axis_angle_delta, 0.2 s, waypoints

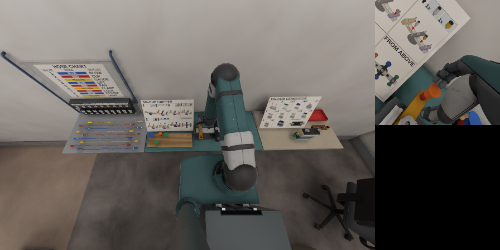R 514 65 148, 1 0 -100, 99 11 1, 52, tips 15 15 124, 24 83 126, 6 83 126. Head 0 62. Camera 6 173 1036, 47 0 -88, 0 -100 0

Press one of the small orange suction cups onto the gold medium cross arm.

position: -1.0 4.0 0.9; rotation: 0.11 0.00 0.99 4.5; gripper: 5.2; thumb: 0.0 -0.1 0.0; index: 0.0 -0.3 -0.1; middle: 0.1 -0.2 -0.1
